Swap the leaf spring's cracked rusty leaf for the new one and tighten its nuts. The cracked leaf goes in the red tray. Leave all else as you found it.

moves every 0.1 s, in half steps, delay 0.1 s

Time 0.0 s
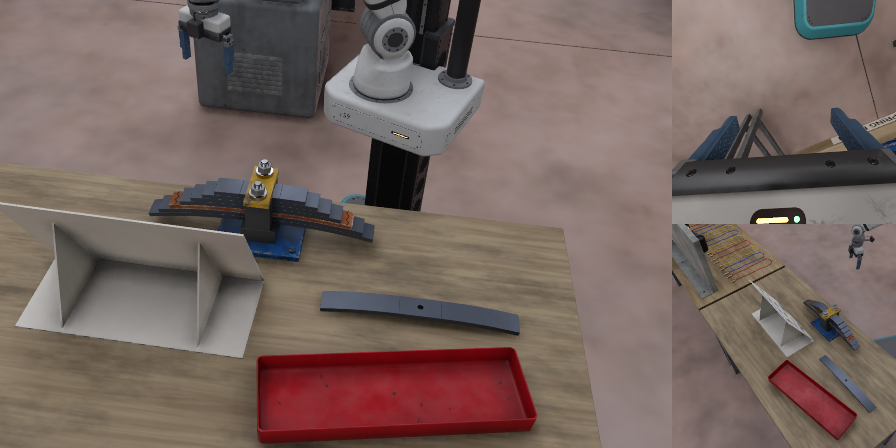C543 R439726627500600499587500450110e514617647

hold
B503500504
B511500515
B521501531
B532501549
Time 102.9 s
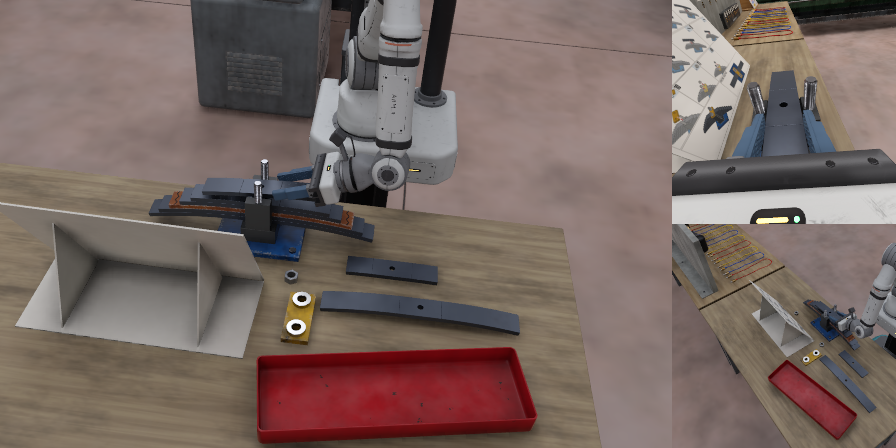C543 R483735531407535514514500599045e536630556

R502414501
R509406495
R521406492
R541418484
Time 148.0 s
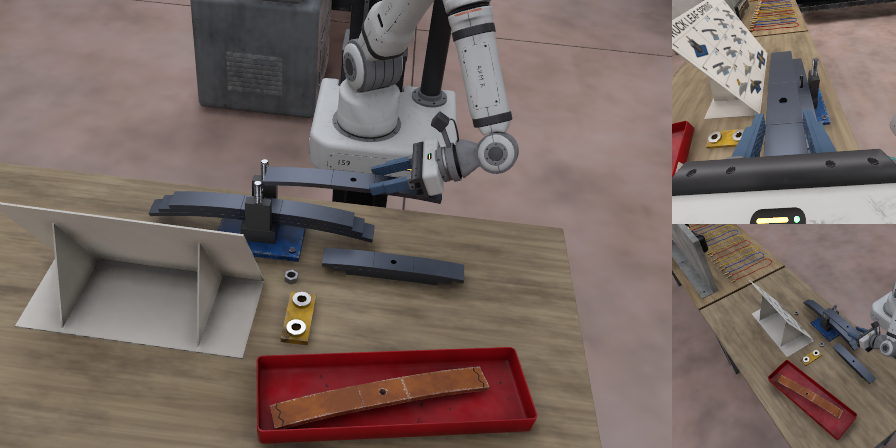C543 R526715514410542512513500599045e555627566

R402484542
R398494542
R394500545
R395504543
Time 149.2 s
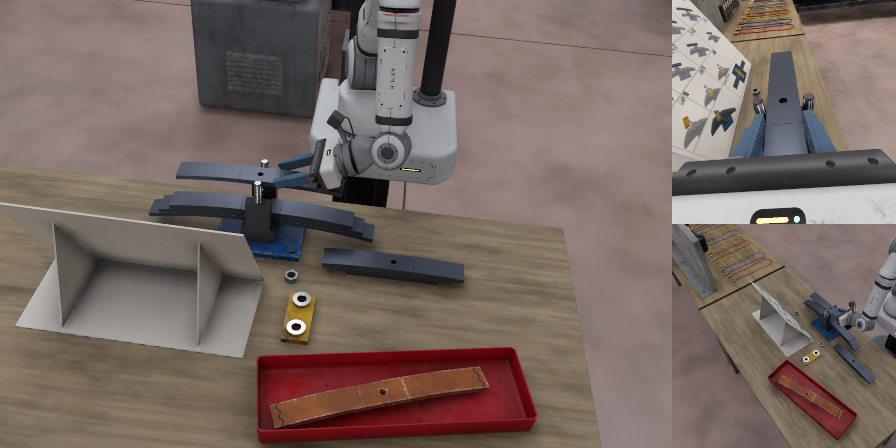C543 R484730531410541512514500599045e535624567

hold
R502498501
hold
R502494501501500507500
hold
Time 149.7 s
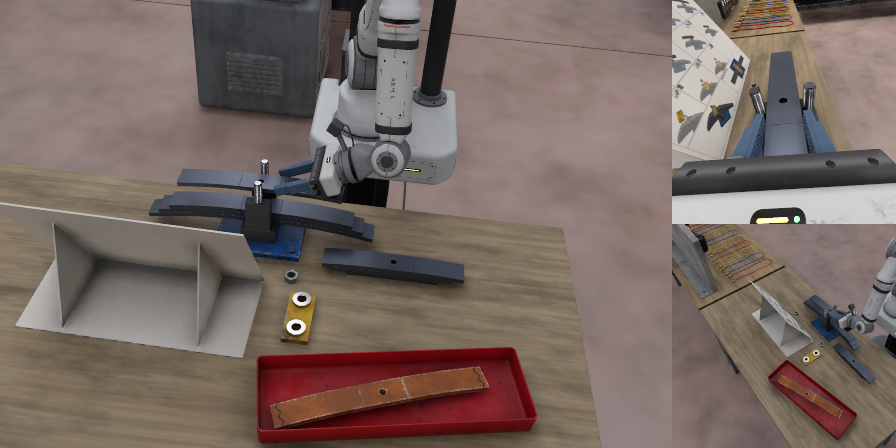C543 R484734531410541512514500599045e536626563

R502494501501500507500
hold
R500494500501500507500
hold
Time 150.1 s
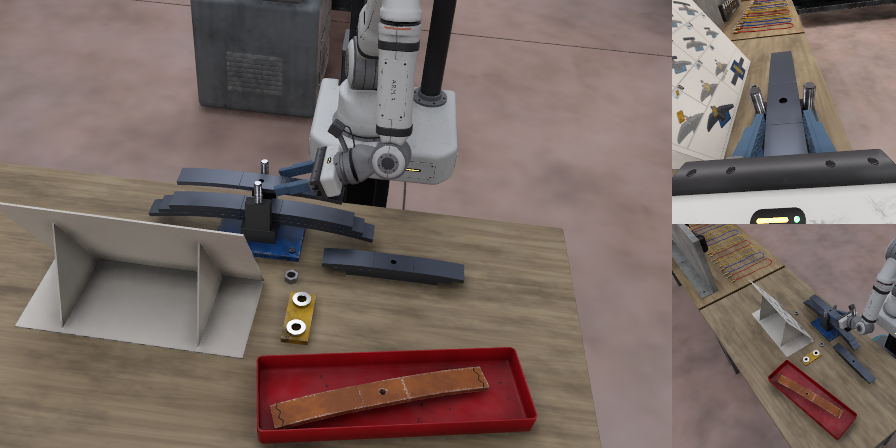C543 R484734531409540512514500599045e536627562

hold
R501496503
R501500503
R501506503
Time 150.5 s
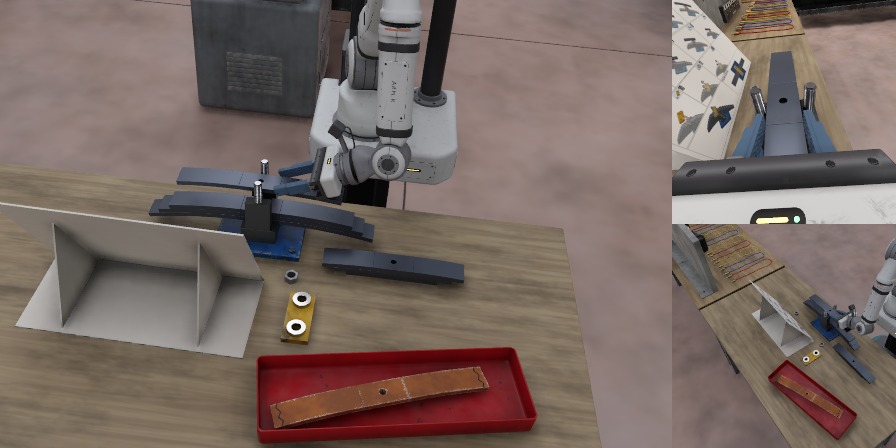C543 R484734531409539512514500599045e536627561

R502510501
R502516501
R502520501
R501528503
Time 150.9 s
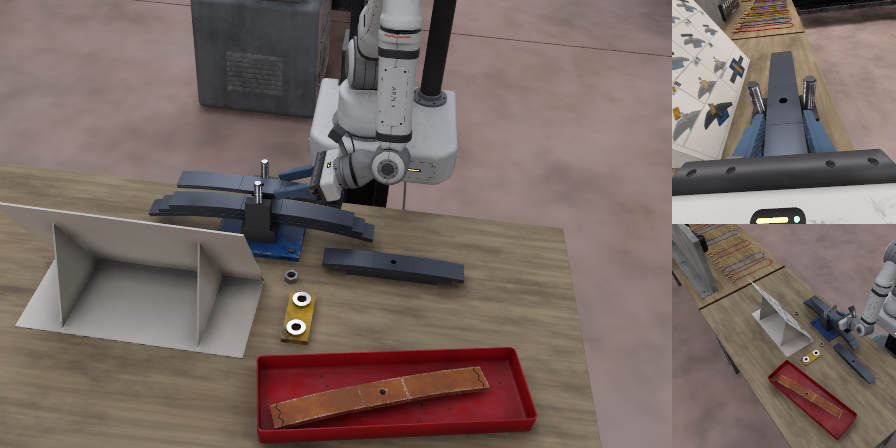C543 R484736531409539513514500599045e536629558

R499534502
R501532503
R501526503501500503500
R501516503
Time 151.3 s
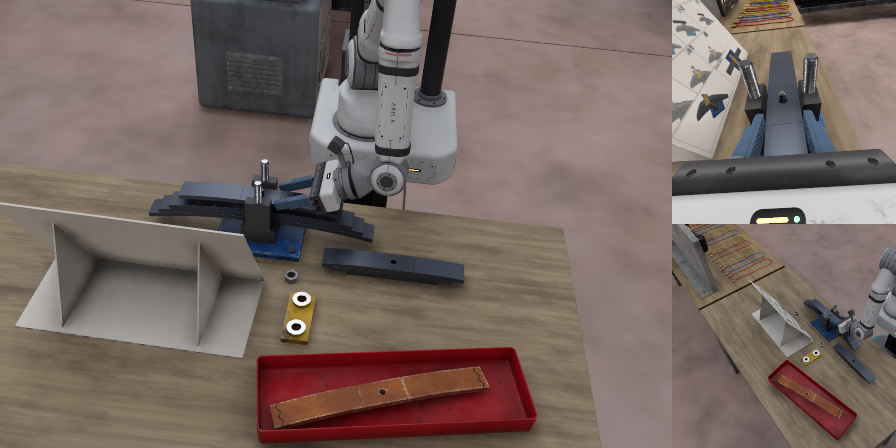C543 R484744531409539512514500599045e537633552

R501506503
R502500501500500504500
hold
hold
R502496501
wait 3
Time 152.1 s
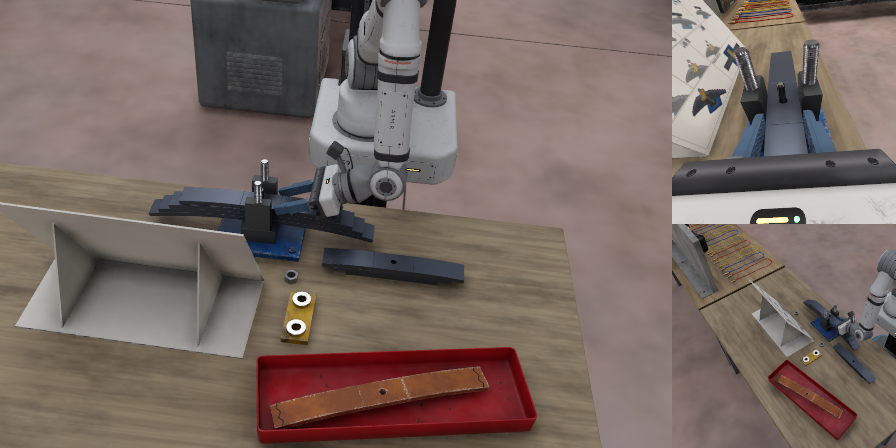C543 R484747531409540512513500599045e537635550

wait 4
R502496501500500504513
R500500500500500500500
hold
hold
hold
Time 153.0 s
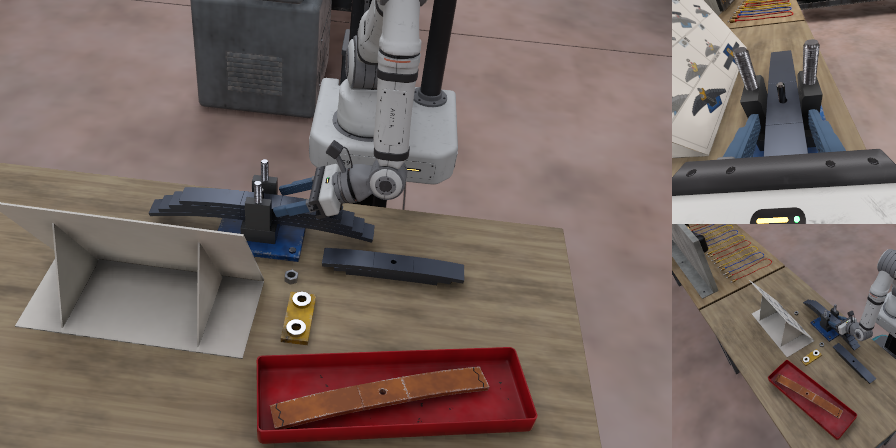C543 R484747532409541512513500599058e536634551

R500492500
R499480502
R507464499
R520454494500500500508
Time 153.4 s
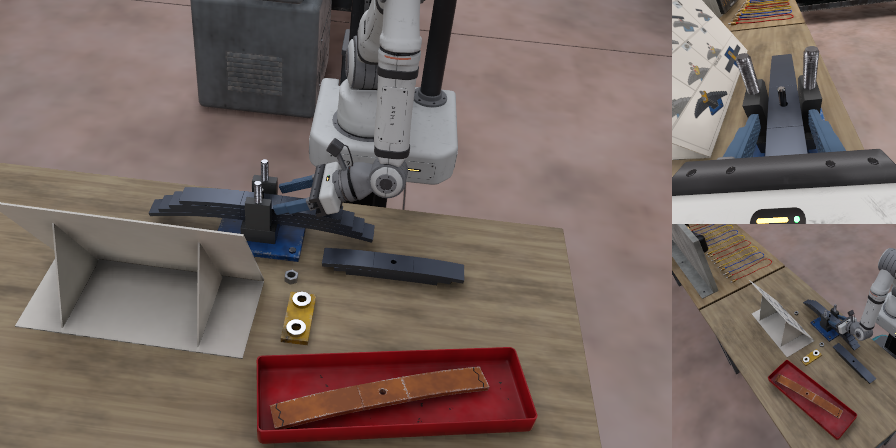C543 R484744532409540512513500599058e536634552

R544460481
R567478472
R587502462
R600518459
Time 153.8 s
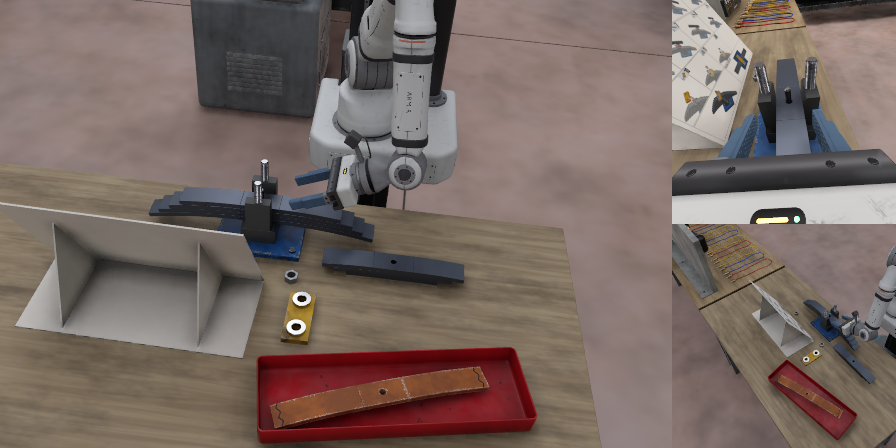C543 R494738528409540512513500599066e541630557

R607526458
R608528456
R608530456
R608530456
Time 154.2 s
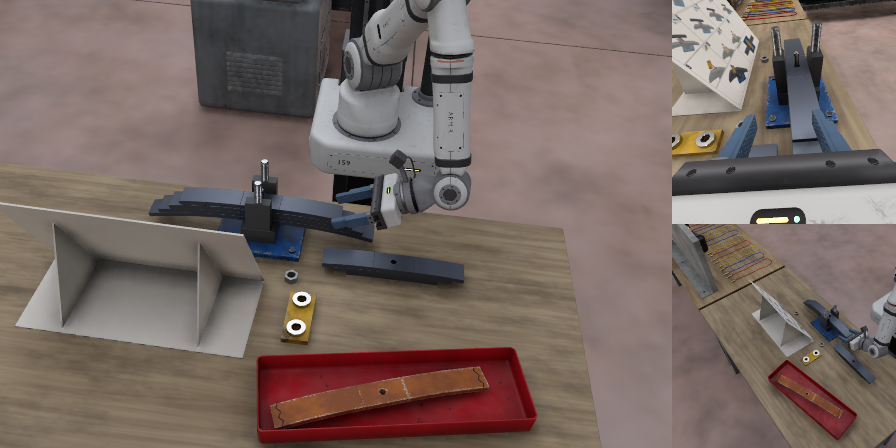C543 R515743519409540512513500599066e554636552

R608530456
R608530456
R602528458
R594526461
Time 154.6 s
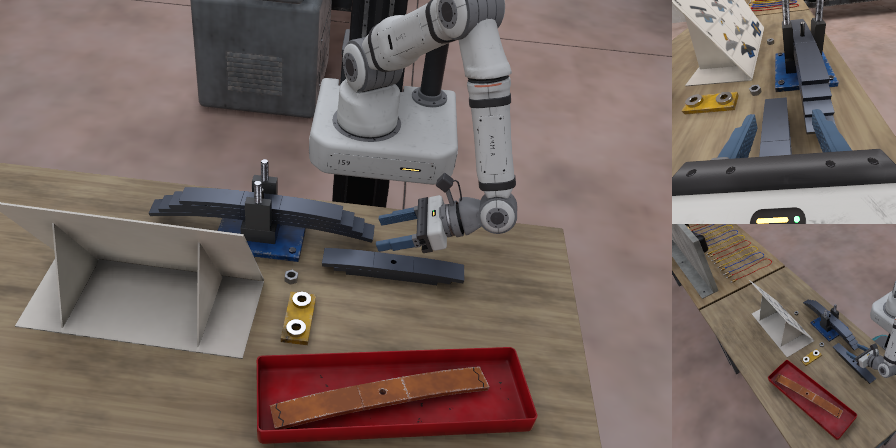C543 R537749510409540512513500599066e567646547

R575520469
R551514478
R528508489
hold
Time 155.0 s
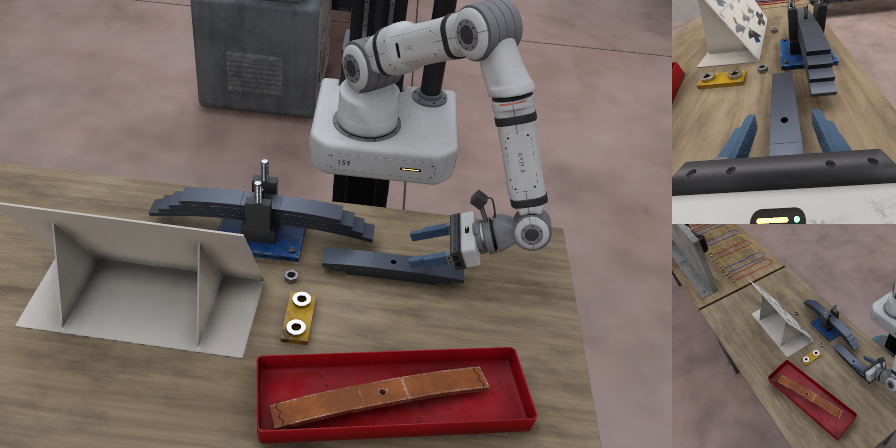C543 R550752505409540512513500599066e576654544

hold
R498500499
hold
R500502500
R500508500
R500518500
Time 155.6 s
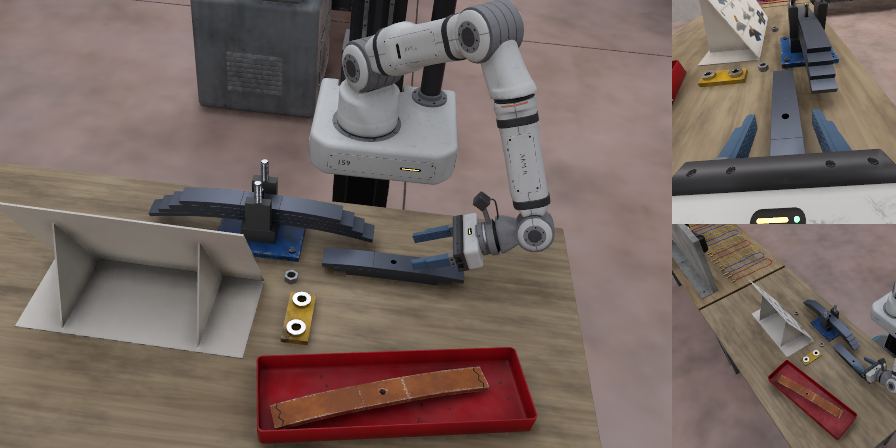C543 R552753504409540512513500599066e577655543

R500530500
R500536500
R500532500
R500522500500500500460
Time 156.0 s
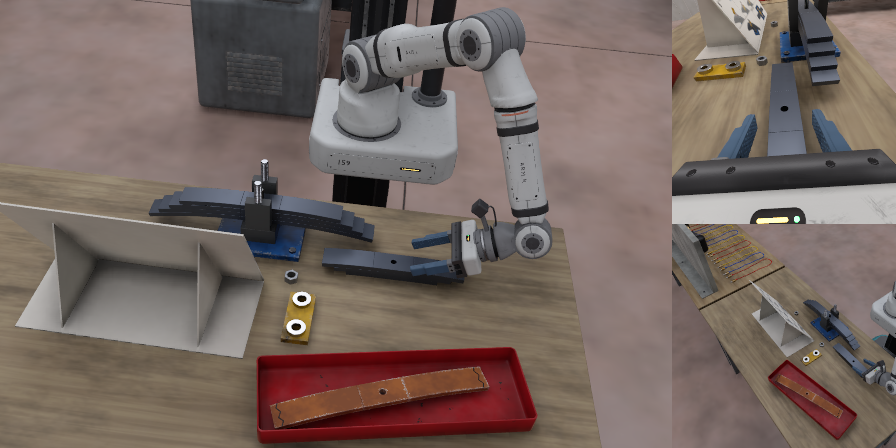C543 R552758504409540512513500599066e578659541

R499512502498500499460
R499506502498500499460
R500502500500500500460
R500500500500500500460
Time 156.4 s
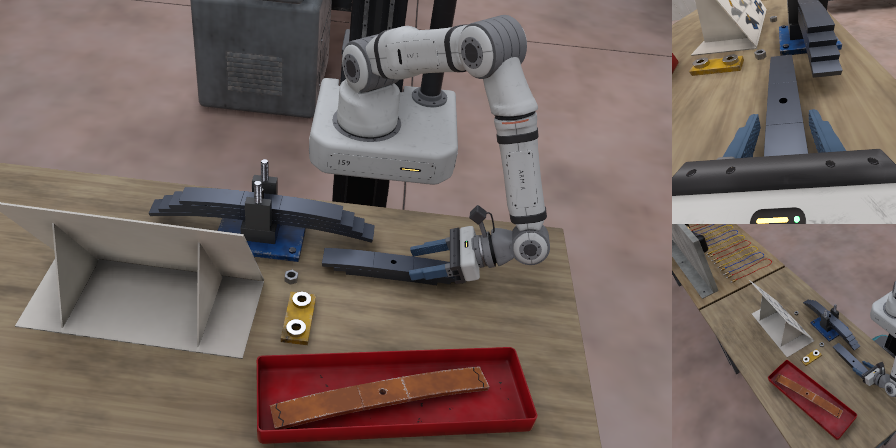C543 R552761504409540512513501599058e579661540

R500500500500500500460
R500502500500500500490
R500502500500500500490
R500502500500500500490
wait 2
R500494500
R498484499
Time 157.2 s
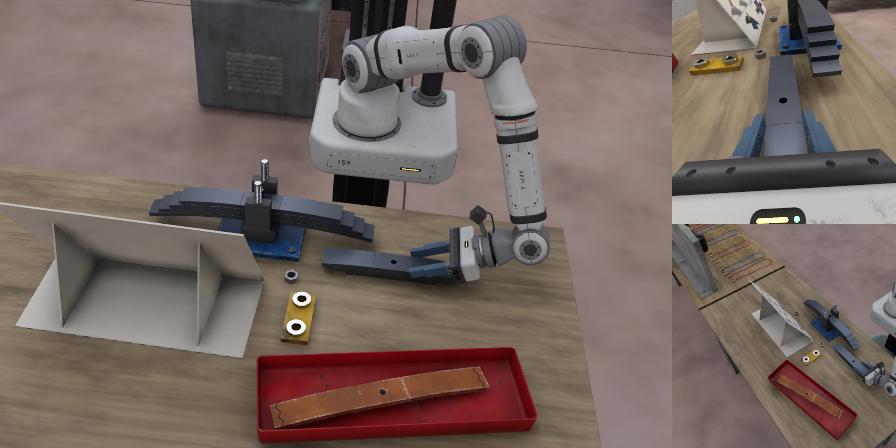C543 R552761504409540512513500599045e579661540

R495460502
R491436505
R480412510
R466404515501500507500
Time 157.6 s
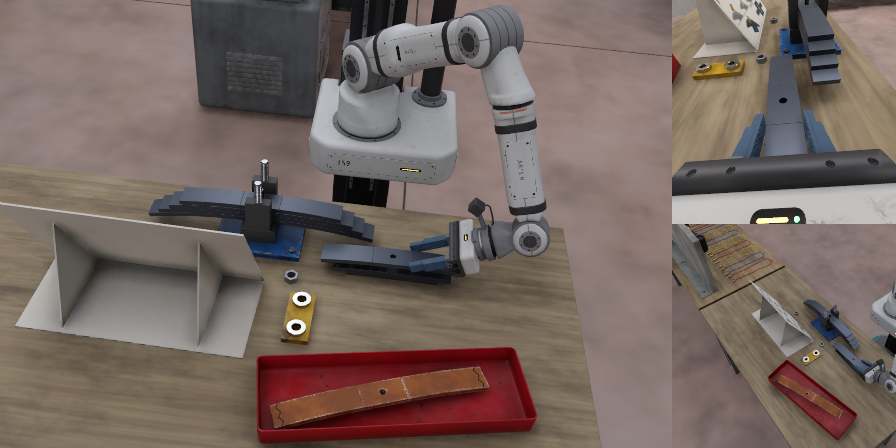C543 R551755505410542512513500599045e576655543

R448402520
R439406526
R433406528
R433406528
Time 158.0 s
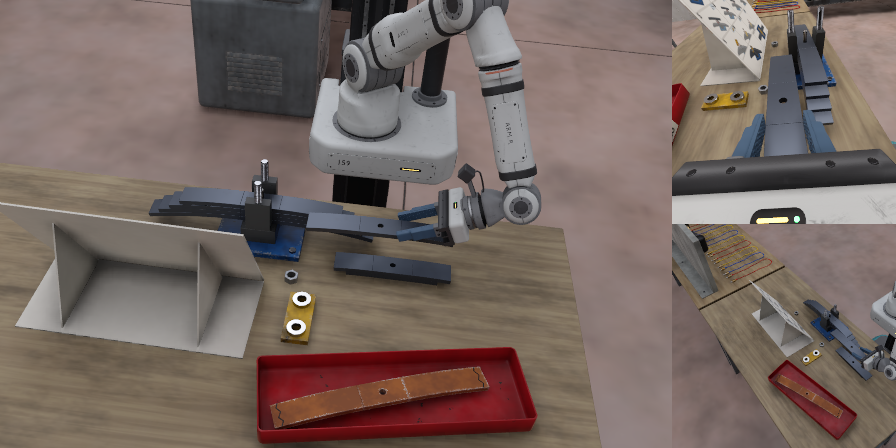C543 R541738508410541512513500599045e567641552

R433410528
R431416529
R423430532
R415448535
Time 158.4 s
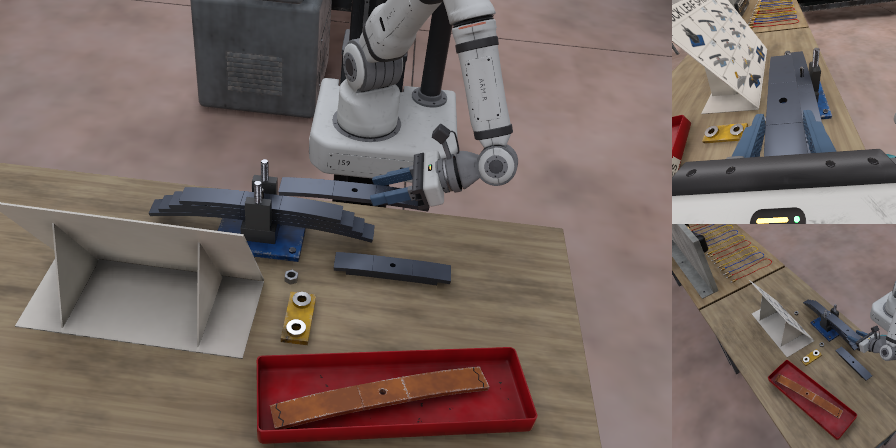C543 R528721514410541512513500599045e556628564

R406470539
R400486541
R397496544
R398502542502500505500
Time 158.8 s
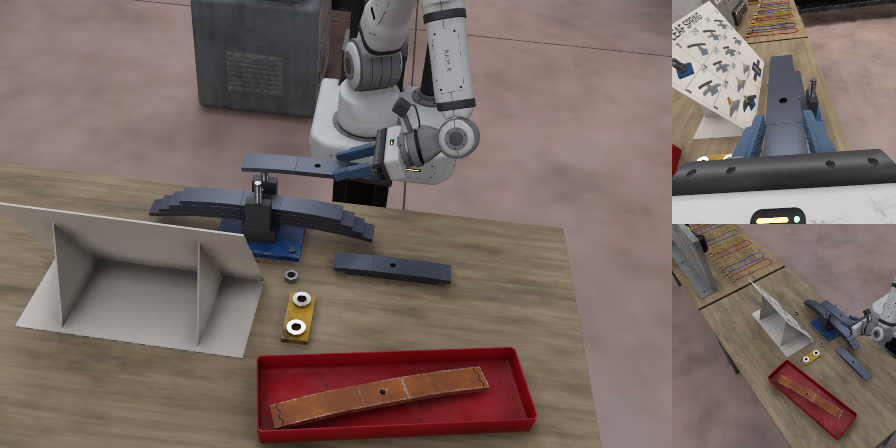C543 R512715520410541512513500599045e545621573

R406510539
R417520534
R439540526500502504500
R461558517
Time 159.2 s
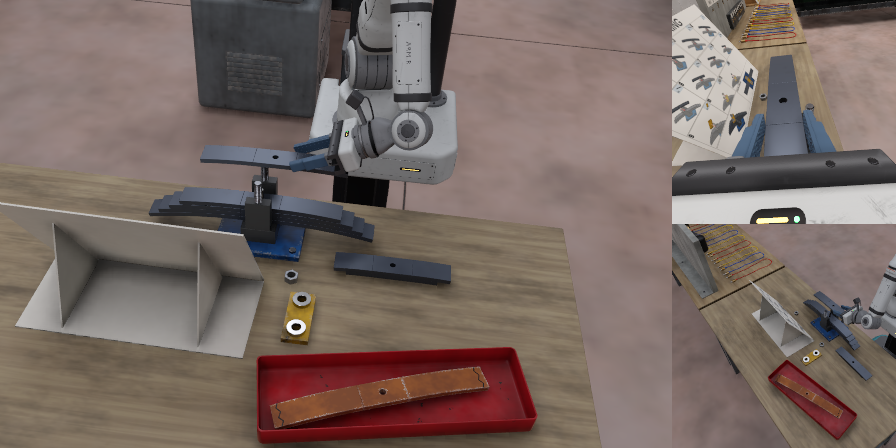C543 R491716528409541511512500599045e537619577

R483566507
R495562502
R502546501
R502526501
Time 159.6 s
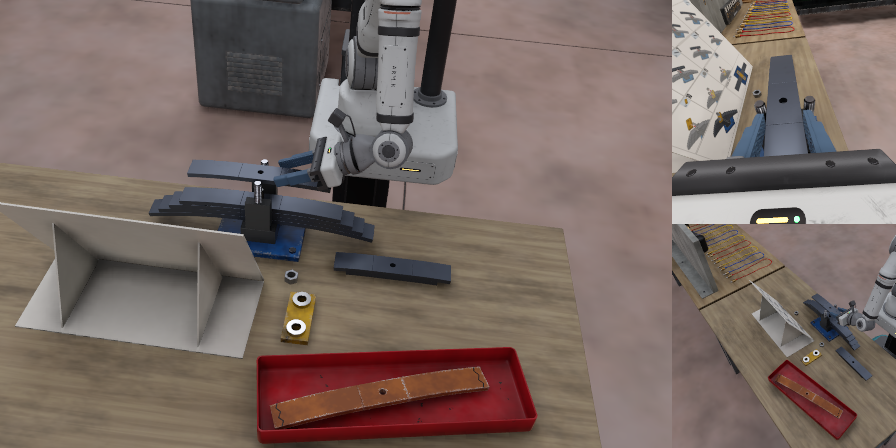C543 R484730531409540512513500599045e536624566

R502508501
hold
hold
hold
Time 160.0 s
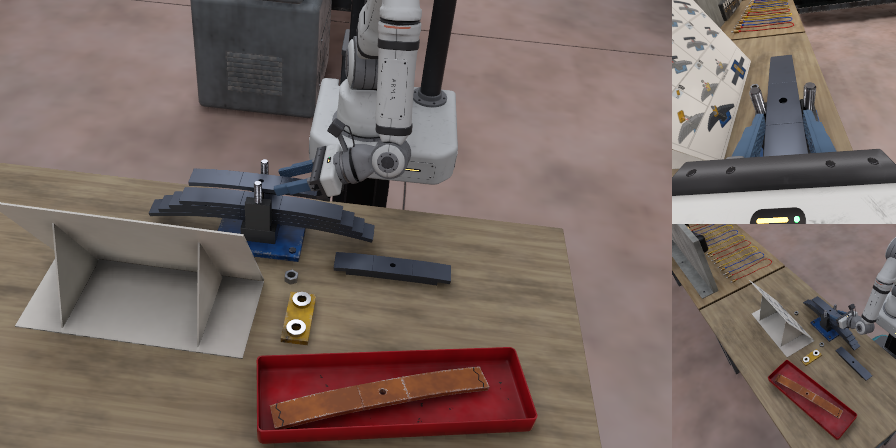C543 R484734531409540512513500599045e536626562

R502496501501500507500
hold
R502498501
R500498500
R501504503
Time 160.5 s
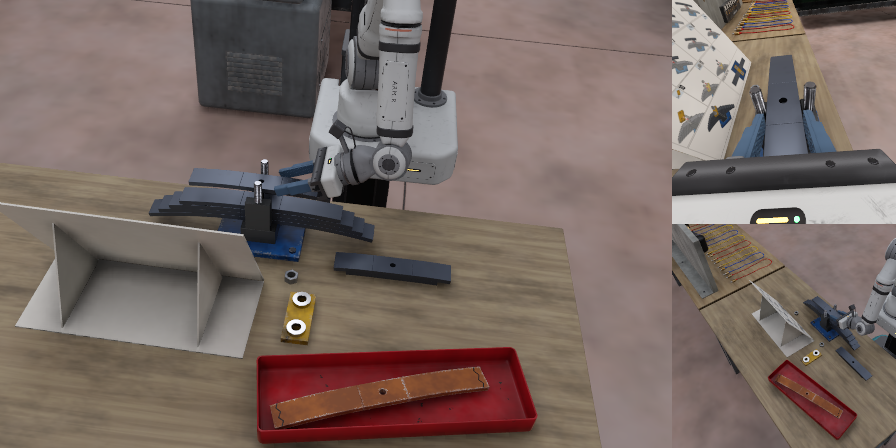C543 R484734531409539512513500599045e536627561

R502508501
R502514501
R502518501
R501522503
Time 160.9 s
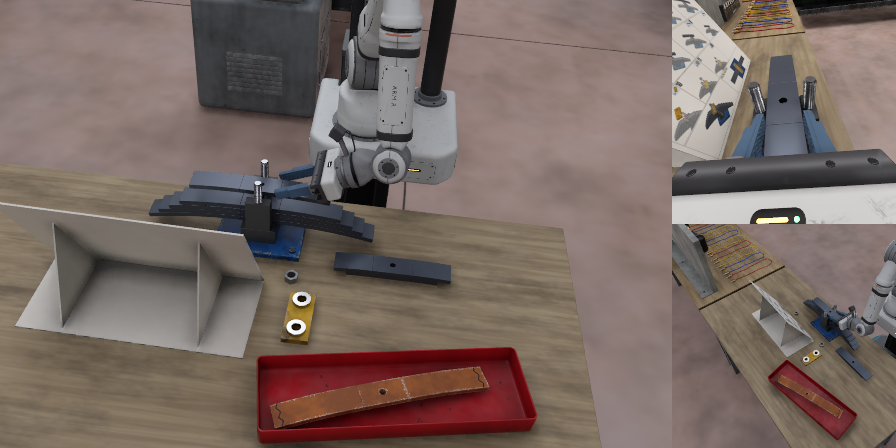C543 R484737531409539512513500599045e536628559

R501524503
R502524501501500503500
R502522501
R502512501499500502500
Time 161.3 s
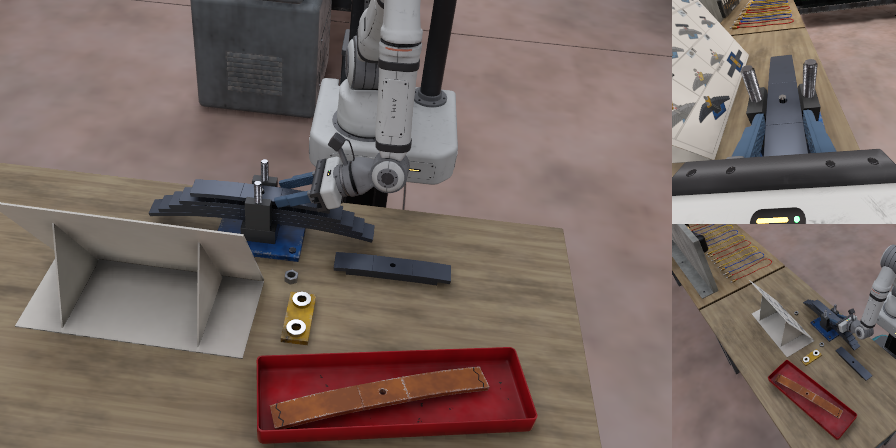C543 R484742531409539512513500599045e537632554

R501504503
hold
hold
R502496501
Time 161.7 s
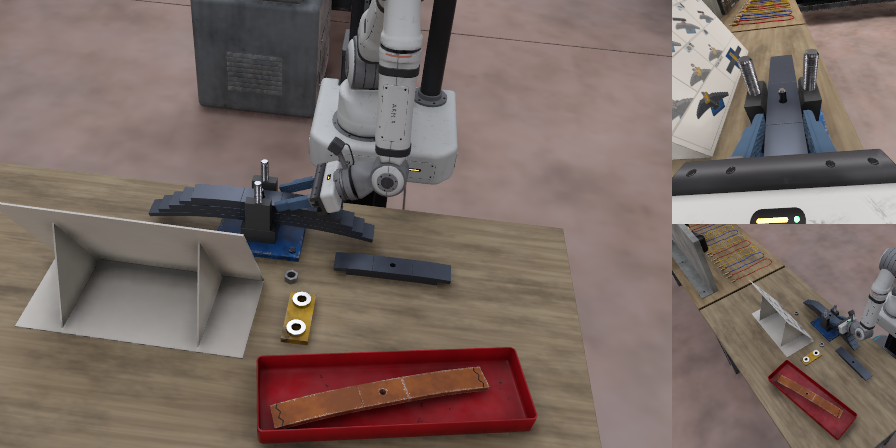C543 R484744531409540512513501599045e537633552

hold
hold
R502496501500500504500
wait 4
R500500500500500500513
hold
hold
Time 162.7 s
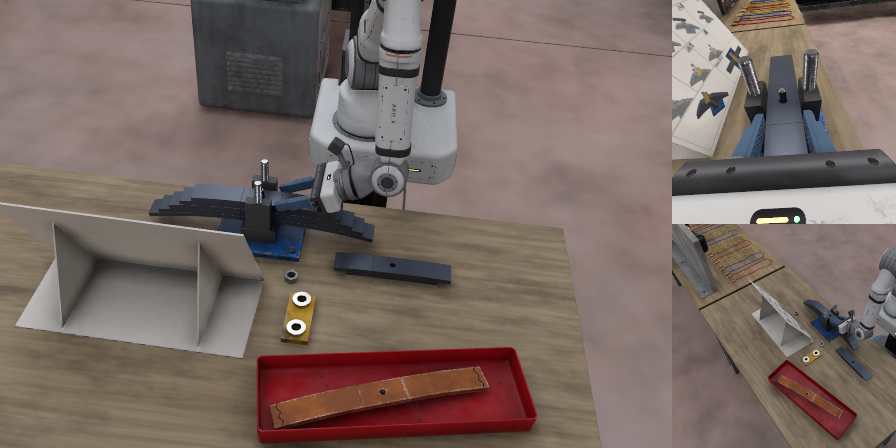C543 R484744531409540512513501599045e537633553

hold
hold
hold
R500496500500500500500
R500488500
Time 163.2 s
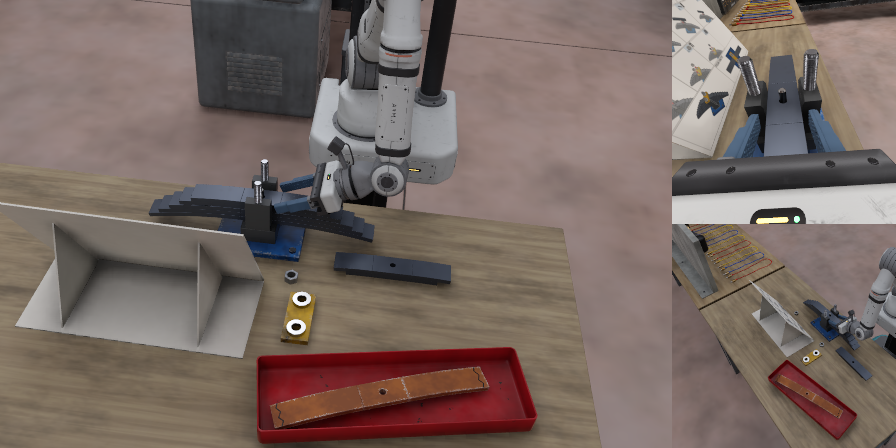C543 R484744531409540512513500599058e537633552

R503476499
R516464494
R536460486500500500508
R563472475501500503500
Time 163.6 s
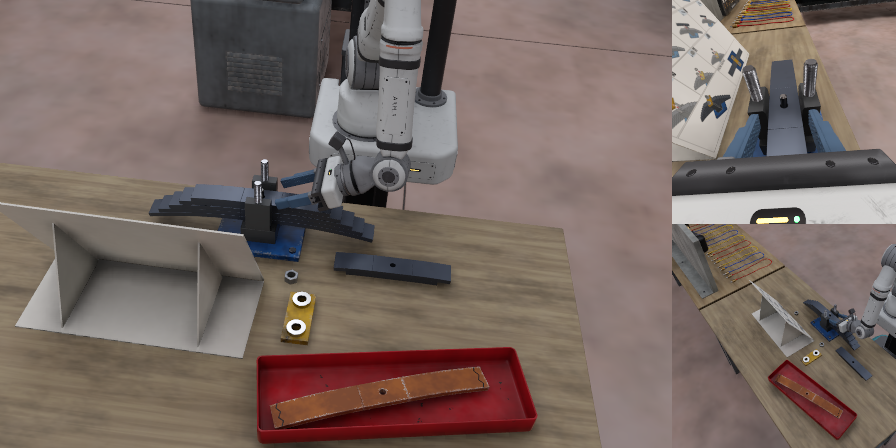C543 R486740531409540512513500599058e537630556

R584490465
R600508459501500503500
R602518458501500503500
R604528459500500504500
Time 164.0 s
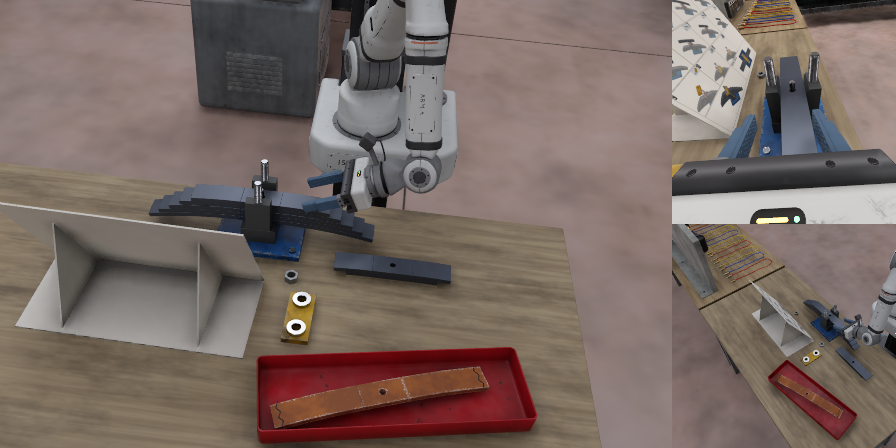C543 R501737525409539512513500599066e546631556

R603534456
R602540458
R601542460499502502500
R601544460501500503500
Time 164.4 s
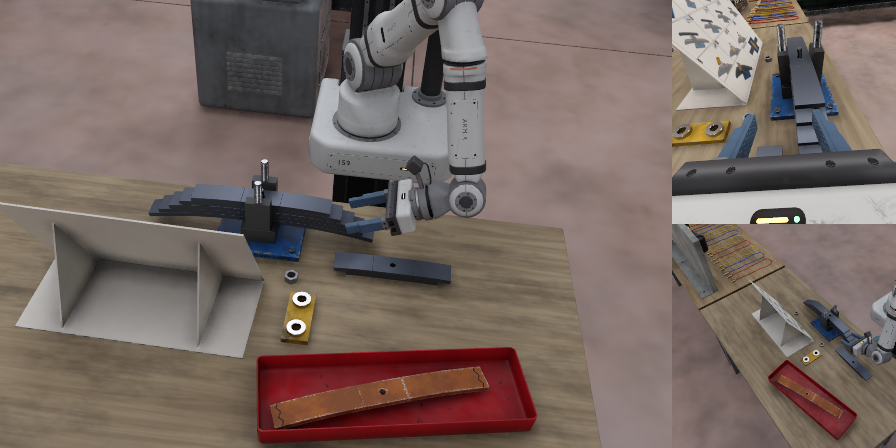C543 R522743516408537512513500599066e560640549

R600542459501500503500
R592538462501500503500
R580534467
R559526475499500502500
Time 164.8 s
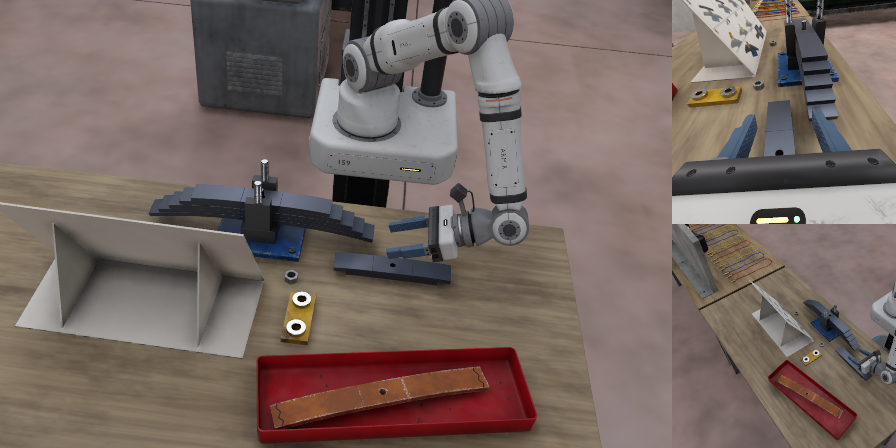C543 R540750509407535512513500599066e573653543

R538516485
R517506493
hold
hold
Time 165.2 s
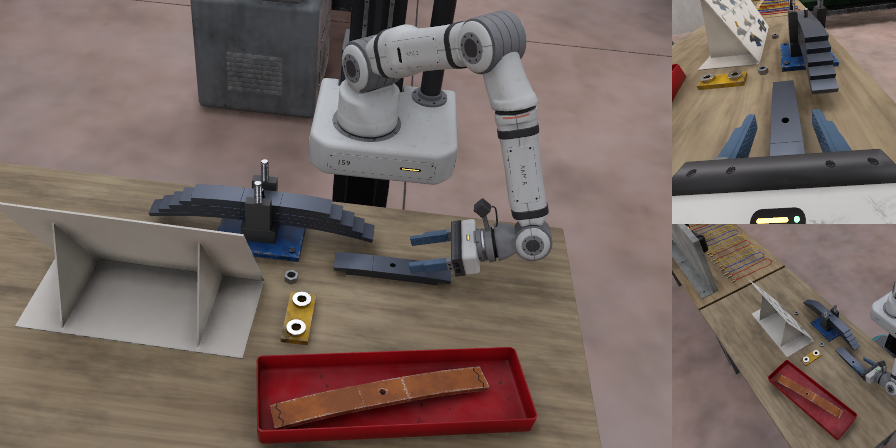C543 R551755505407534512513500599066e578659541

hold
hold
R500508500
R500520500
R499534502500498500500
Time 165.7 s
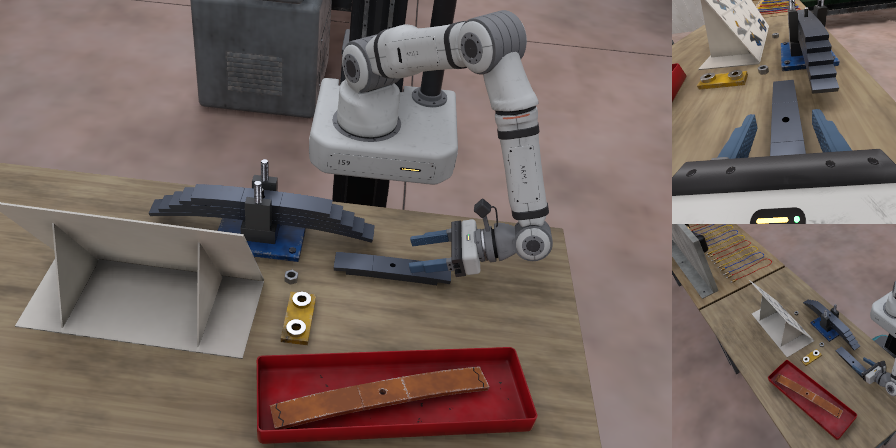C543 R551755504407534512513500599066e578659541

R499540502
R499534502
R500524500
hold
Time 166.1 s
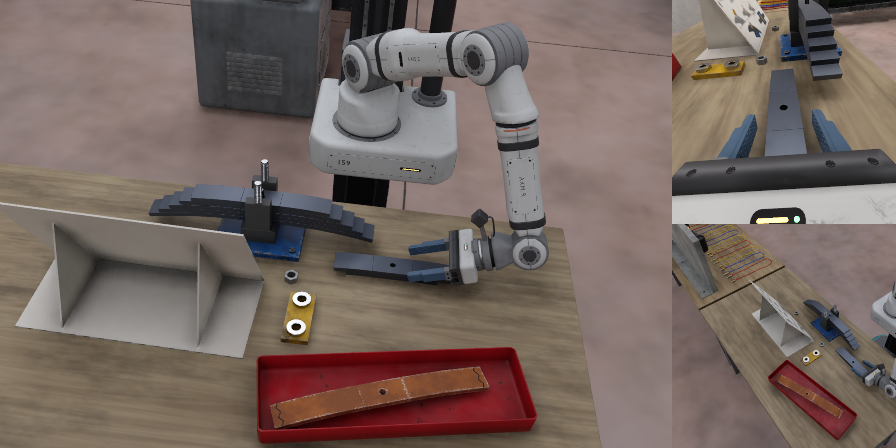C543 R551762505407534512513500599066e580664539

hold
hold
R500500500500500500460
R500500500500500500460
R500500500500500500460
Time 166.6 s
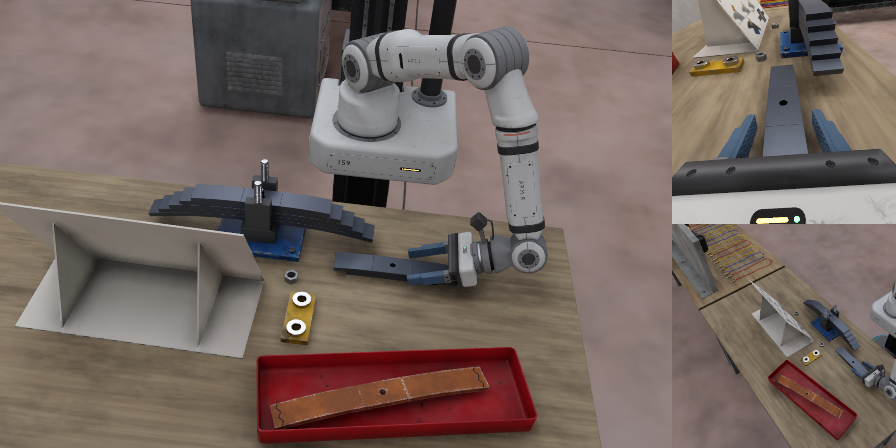C543 R551764505407534512512500599066e580665538

R500500500500500500460
R500500500500500500460
R500500500500500500460
R500500500500500500490
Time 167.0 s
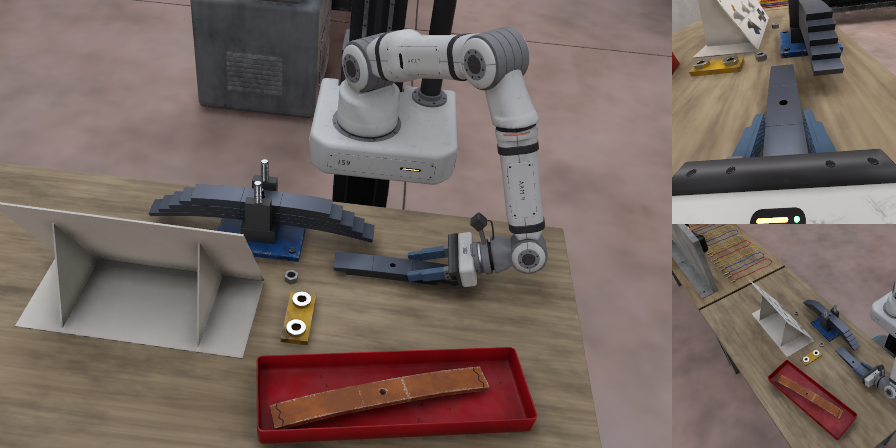C543 R551764505407534512512500599045e580665538

R500500500500500500490
R500500500500500500490
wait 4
R500494500
R500486500
R500468500
R499448502
R499428502
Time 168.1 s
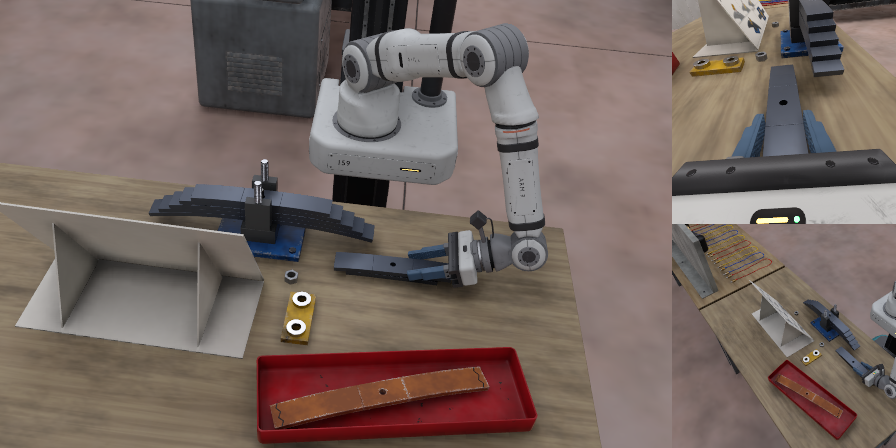C543 R551762504407536512512500599045e579663539

R499412502
R491400505
R480396508
R464400514
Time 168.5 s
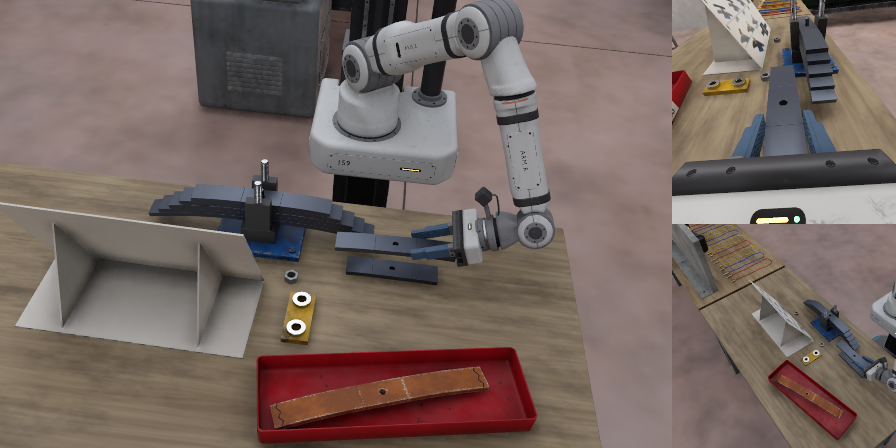C543 R550746505407536511512500599045e575652545

R451406519500500504500
R436414527
R425420531
R420424533
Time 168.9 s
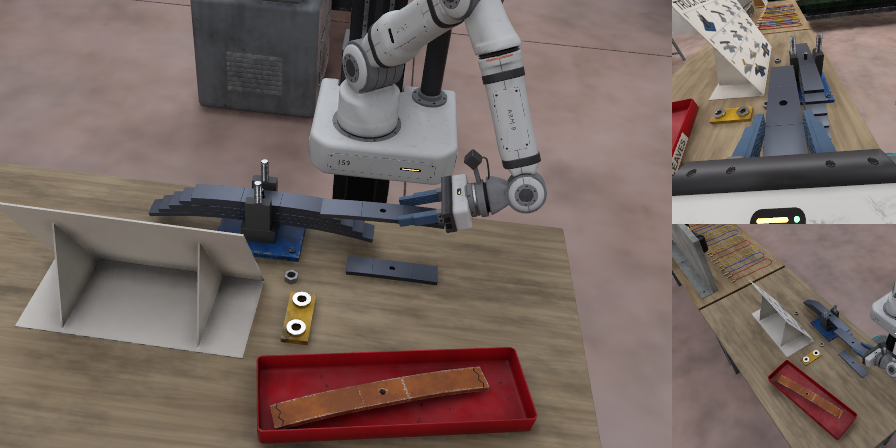C543 R541728508407536511512500599045e566638555

R417426534502502505500
R416430535
R414438536
R409450536
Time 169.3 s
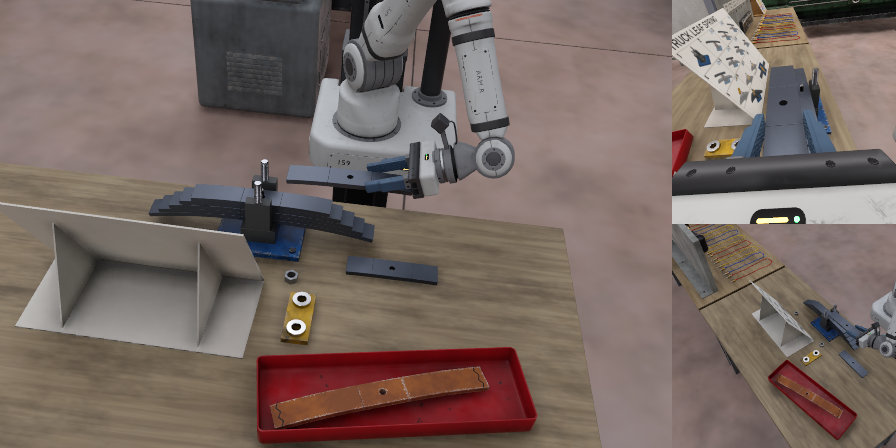C543 R524714515407535512513500599045e554627566

R406464539
R403482540
R401498539
R407516537
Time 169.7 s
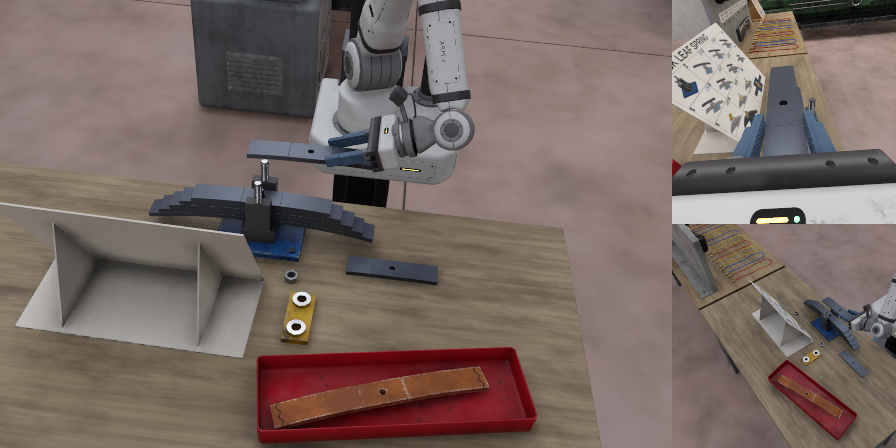C543 R505708523407535512513500599045e544620577

R417534534
R435552529
R450564521
R470572512
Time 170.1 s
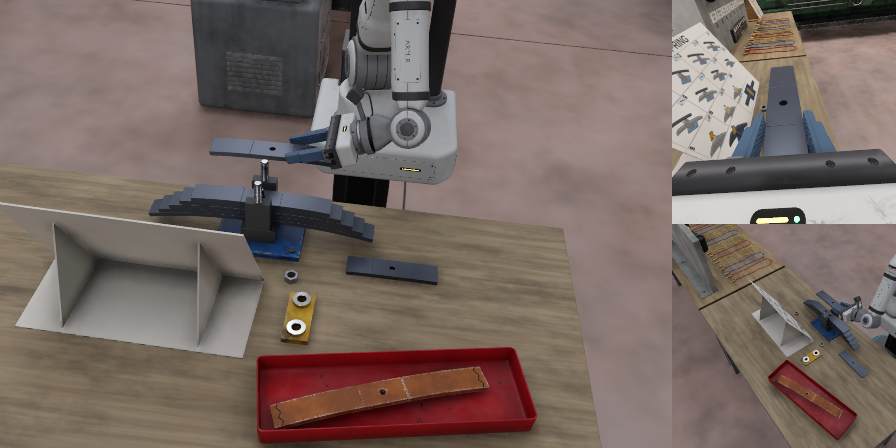C543 R488714530407534512513500599045e537619577

R486574506
R496566503
R500552500
R500534500
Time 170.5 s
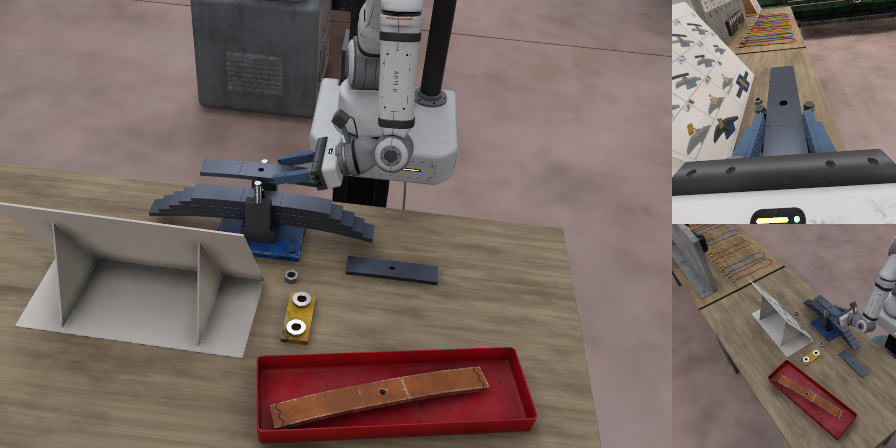C543 R483728531407534512513500599045e536625564

R502520501
hold
hold
hold
